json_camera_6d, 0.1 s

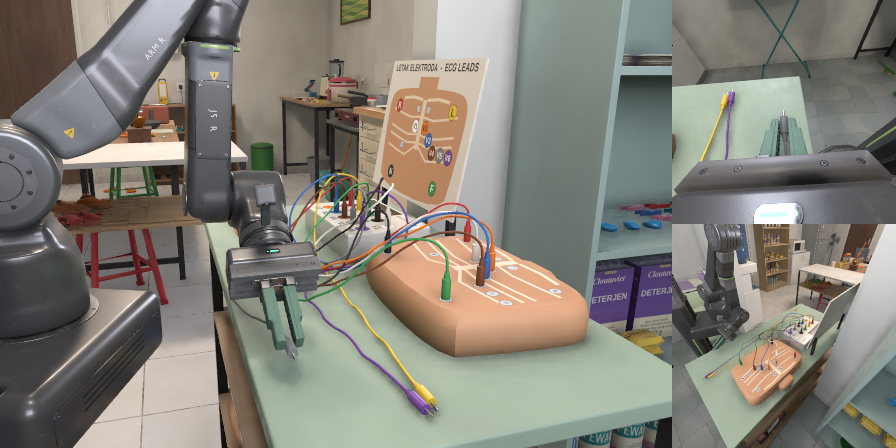R -55 128 646, 25 73 -64, -95 8 -29, 11. Camera 342, 0 -96 -26
{"arm": {"position": [-0.055, 0.128, 0.646], "rotation": [0.163, -0.679, -0.715, -0.953, 0.078, -0.291], "gripper": 0.011}}

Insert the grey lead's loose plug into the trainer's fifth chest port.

{"arm": {"position": [-0.058, 0.085, 0.647], "rotation": [0.173, -0.550, -0.817, -0.966, 0.068, -0.250], "gripper": 0.000}}
